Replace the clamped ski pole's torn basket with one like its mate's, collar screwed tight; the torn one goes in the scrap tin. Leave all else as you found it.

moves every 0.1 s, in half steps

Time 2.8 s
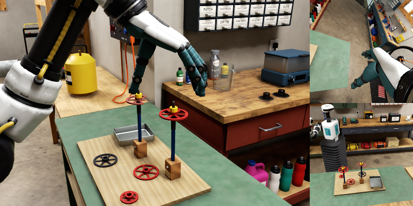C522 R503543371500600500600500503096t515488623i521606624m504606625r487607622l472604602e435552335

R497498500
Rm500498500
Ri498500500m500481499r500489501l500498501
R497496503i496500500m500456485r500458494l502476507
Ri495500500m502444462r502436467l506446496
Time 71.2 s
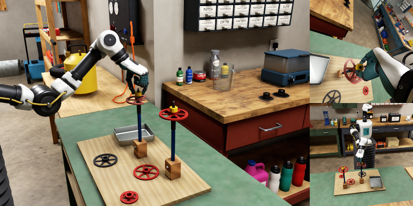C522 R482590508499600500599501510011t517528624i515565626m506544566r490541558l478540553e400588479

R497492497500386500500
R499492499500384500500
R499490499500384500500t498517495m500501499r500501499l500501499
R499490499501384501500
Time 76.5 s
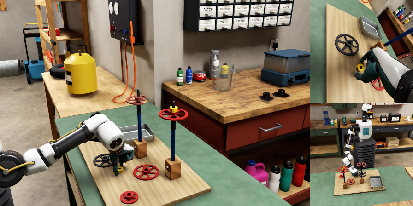C522 R462659480500600500520500598026t515519624i515577625m506544570r490541562l478539557e388621426

Rr500500502l500500502
Ri499500500r500500502
R499494501t500502500r500499503l501499502
R499478501t501509499i501492499m500500499r500499501l501500500
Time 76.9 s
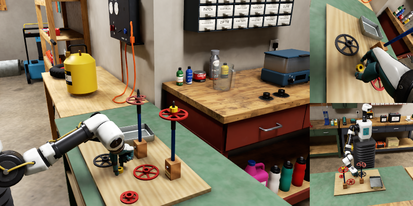C522 R462658480499600500520500598024t515521624i514577625m506544574r490541565l478539559e388621426

R497460500t501516497i502484498m500500497r500500497l501500498
R498448496t501518496i502481497r500500497
R501442493t499493501i499503501m500500502r500500502l500500501
R508430485500500503500m500500502r500499503l500500502
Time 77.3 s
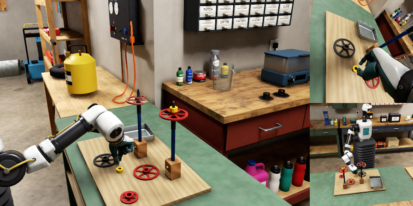C522 R463649479500600500520500598002t516535622i516562623m507543571r490540563l479539557e390619424

R511418483r500500502
R516404479500502506500m500500501r500500501l501500501
R520400481500502506500
R526396486500504506500t500499500
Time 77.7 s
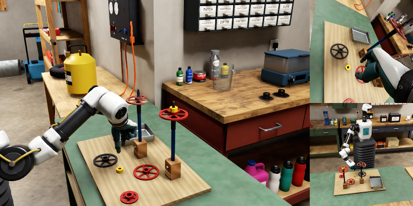C522 R466631475496600500520500598022t515521624i515573625m507543574r490540566l479539559e398612420

R531396493502506504500
R536400503502506504500
R540400509502506504500
R542402519500506506500
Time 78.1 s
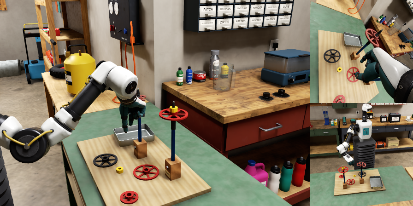C522 R474611475493600502524500597023t515520624i515573625m507543574r490540566l479539559e409601426

R541404526502506504500
R540408536500506503500
R537410542500504503500
R529414554502498504500
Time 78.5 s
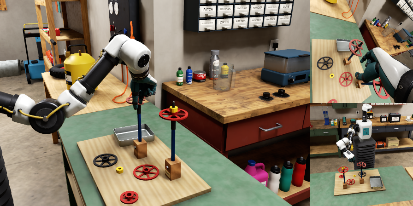C522 R483592482490599503528500596023t515520624i515573625m507543574r490540566l479539559e418585441

R520420564502492504500
R506432576502486504500
R492444582500482506500
R481466580500480506500
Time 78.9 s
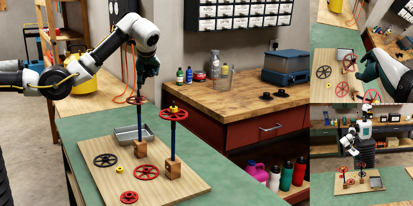C522 R485577499484599502517500598023t515520624i515573625m507543574r490540566l479539559e421564456

R478486569500480503500
R481506548501484501500
R486516528501490501500
R492514512
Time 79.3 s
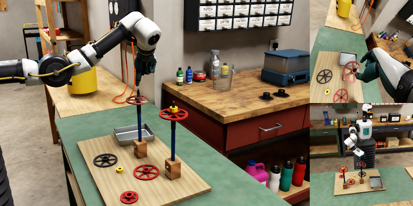C522 R482579508482598501507500600023t515520624i515573625m507543574r490540566l479539559e419556463

hold
hold
hold
R493510499
R494524500
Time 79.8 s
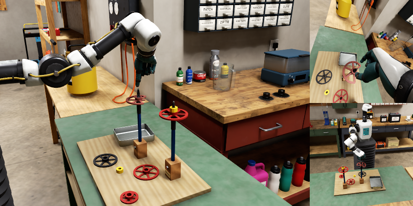C522 R482580508482598501507500600023t515520624i515573625m507543574r490540566l479539559e419557463

R496540499499500499500
R496544499
R494546500
R494540500501500499500
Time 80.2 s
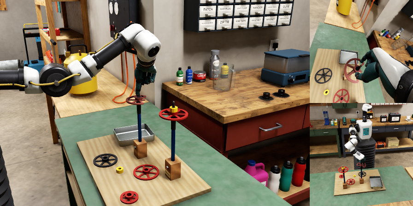C522 R482588508483598501507501600023t515520624i515573625m507543574r490540566l479539559e418564463

R494532500
R494522500
R494510500
hold
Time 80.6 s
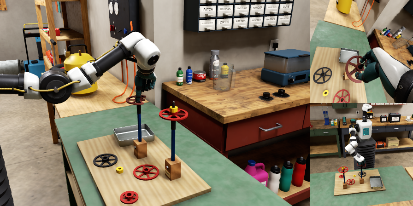C522 R482595508483599501507500600023t515520624i515573625m507543574r490540566l479539559e418569462

hold
Rt500505500i500495500
hold
Rt500505500i500494500
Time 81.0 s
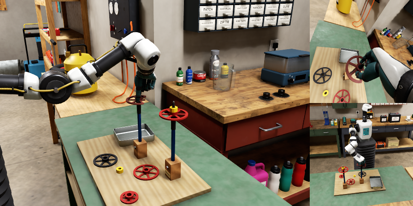C522 R482595508483599501507500600017t515524624i515569626m507543574r490540566l479539559e418569462

Rt500504500i500494500
Rt500504500i500494500
Rt500500499i500498500
Rt501505499i501495499m500500499r500500499
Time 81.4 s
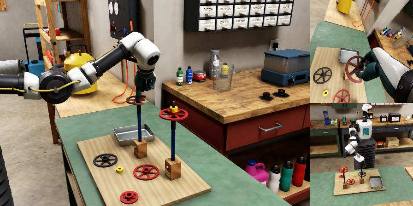C522 R482595508483599501507500600015t515525624i515567626m507543574r490540566l479539559e418569462

Rt501510498i502490497m500500497r500500497l500500498
R497494500t501513497i502487496
R497484500m500500497r500500497l501500497
R496470502t501513497i502487496m500500497r500500497
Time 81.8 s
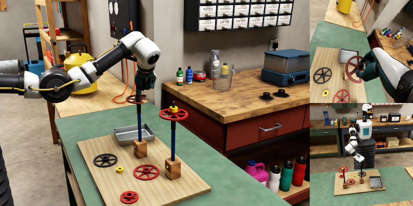C522 R482594508483599501507500600012t515527624i516565625m507544571r490540563l479539557e418568462

R494456500t500511497i501489497m500500497l501501498
R494446500t500507498i500493498m500500497r500500497l500500498
R496438499t500506499i500494499m500500497l500500498
R494432503m500500497r500501498l500500498
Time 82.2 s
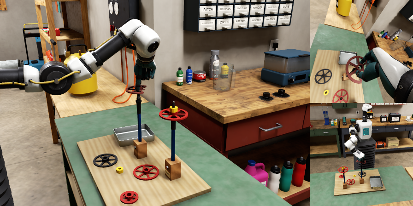C522 R482583508483599501507500600013t515526624i515566625m507544567r490540560l479540554e419562463

R488440525500504500500i501494499m500501498l500501499
R484458550500510500500l500501499
R477486576499518499500
R472510590499526499500
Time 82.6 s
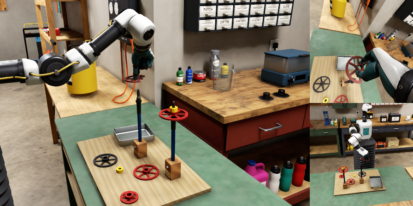C522 R479577520483599502517500599014t515526624i515566626m507545565r490541559l478541553e417556468

R473544586500534500500t501507498i501493498r500501499
R476570570500538500500
R480590552501538499500
R484600542501536499500t500506499i501494499
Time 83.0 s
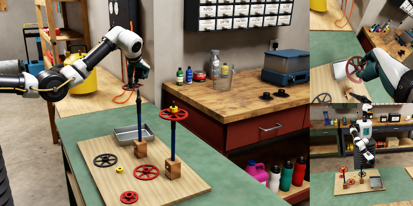C522 R475593534485599507542500591014t515526624i515566625m507545565r490542558l478541553e409573476

R486604533500534500500
R486604530500534500500
R487604529501536499500
R489606530501536499500
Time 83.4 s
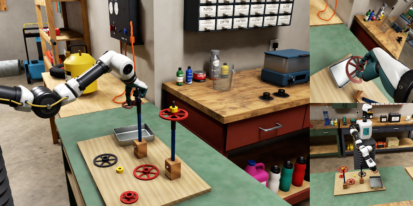C522 R473615540487598511564500577014t515526624i515566626m507545565r490542558l478541553e399588479

R489604530499536499500t501507499i501493498
R489598530499534499500t501508498i501491497
R490590526500530500500t501510498i501490497m500500499r500501499l500501499
R492576520501522499500t501511497i501489497m500500498r500501498
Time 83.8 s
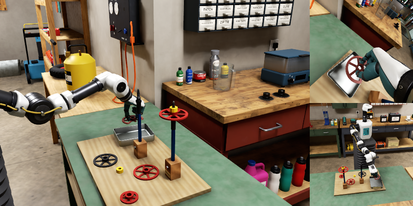C522 R472634546489598513578500562013t515526624i515565625m507545565r490542558l478541553e391595482

R495558514500514497500t501510498i501491498l500501498
R495542509499510499500t501509498i501493498
R496520504t500506499i501494499l501500500
Rm500500501r500500501l501499501
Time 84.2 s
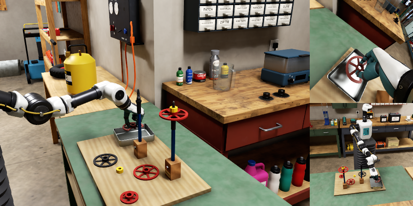C522 R471644548491599514583500556013t515527624i515566625m507545564r490543556l478542551e389596483

Rm500500502
Rr500499502l500499501
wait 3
R500496500
hold
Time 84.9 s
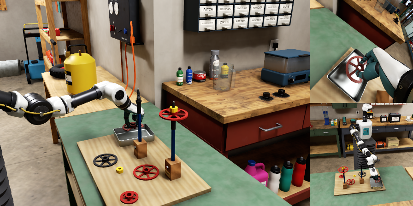C522 R472644548491599514583500556014t515527624i515566626m507545565r490542558l478541553e390596483

hold
hold
R501514501
R506534503
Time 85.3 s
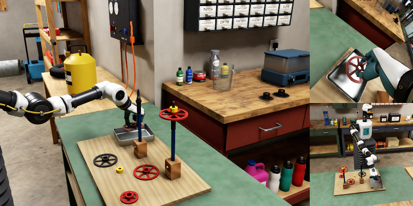C522 R472645548491599514583500556014t515527624i515566626m507545565r490542558l478541553e390595483

R504548501
R501552501
R500544500501500499500
R499528499
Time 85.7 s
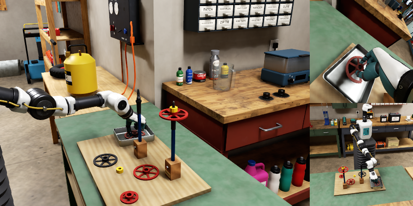C522 R473656548491599514583500556014t515527624i515566626m507545565r490542558l478541553e393591484

R496512499l500500501
R496502499
Ri501493498
Rt501508498i501492498
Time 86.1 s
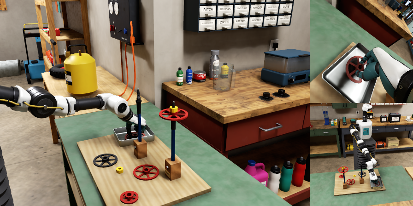C522 R473657548491599514583499556014t515526624i515566626m507545565r490542559l478541553e394590484

Rt500506499i500494499l500500499
Rt500502500i500498500l500500499
Rt500499500i500501500l501500500
Rt500497500i500503500l500500501
Rt500495500i500505500
Rt500492500i500509500m500499503r500499503l500499502
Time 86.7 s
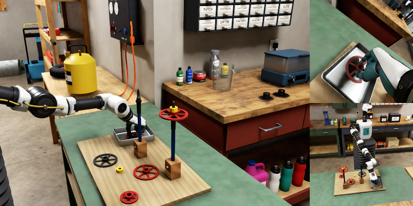C522 R473657548491599514583499556018t515524624i515570626m507545566r490542559l478540554e394590484

Rt500491500m500499506r500498503l501498503
Rt500492500i500503500m499499507r500498504
Rm499500505r500499503l501499503
Rt499496500m500500503
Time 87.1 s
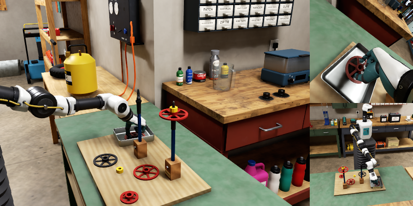C522 R473658548491599514583500556028t515516624i515575626m506543573r491540563l479538557e394590484

Rt499498500m500500502r500500502
Rl500500501
R497494500t500502500r500501502l500501502
R497478500t500505500i500495499l500501501
R496462499t501511499i501490498m500500497r499501498l500501499
R487456485500496500500t500503500i500501500m500501500r500500501l500500501
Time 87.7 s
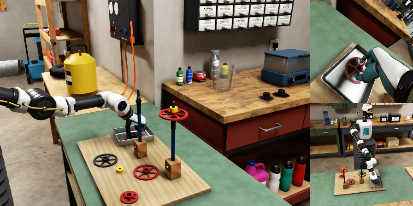C522 R473654548491599514583499556022t515520624i515570625m506543574r490540565l479539559e393593483

R477460468499492499500i500504500m500500501r500500501l500500501
R469464450499490499500
R463466439497488497500m500500501
R457466426497486497500
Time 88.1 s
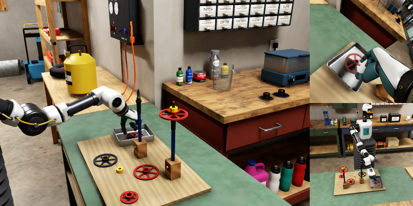C522 R469648541491599513580499560023t515520624i515574625m506543574r490540566l479539560e385606477

R454466417496488499500t500499500
R453468409494492497500
R459472406494496497500
R473476402494504497500
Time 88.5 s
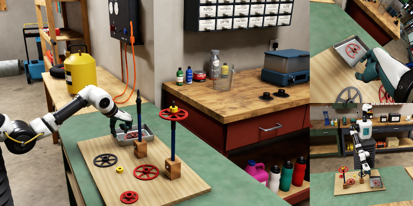C522 R460642523493599509575499566024t515520624i515574625m506544574r490540566l479539560e377618467

R487480399494514497500
R511490399494524497500
R534498404494530497500
R557506414494530497500
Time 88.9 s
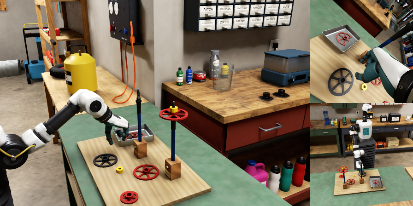C522 R460640499496600506584500554024t515520624i515574625m506544574r490540566l479539560e376624454

R570510426494528497500
R578514436494526497500
R579516443496524496500
R571518451496520496500
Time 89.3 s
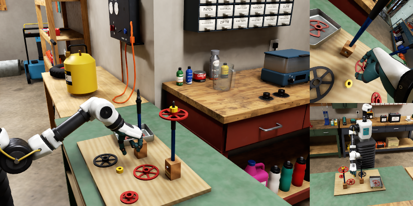C522 R477643485499600503593500537024t515520624i515574625m506544574r490540566l479539560e386621445

R560516460496516496500
R545516471497512497500
R533516481499508499500
R518508489499504499500
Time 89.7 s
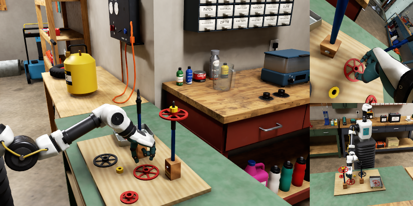C522 R487647478500600501596500528024t515520624i515574625m506544574r490540566l479539560e391617443

R506500497499502499500
hold
R496496502
hold
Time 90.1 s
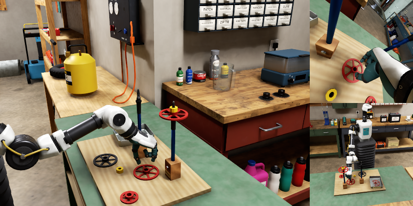C522 R489648477500600500596500527024t515520624i515574625m506544574r490540566l479539560e392617443

hold
R497508500
R497522500500498500500
R497532500
R497532500500498500500
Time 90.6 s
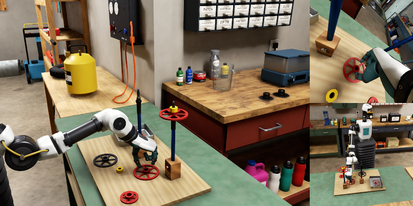C522 R488652477500600501596500528024t515520624i515574625m506544574r490540566l479539560e391617443

R497528500
R497520500
R499512501
R499506501
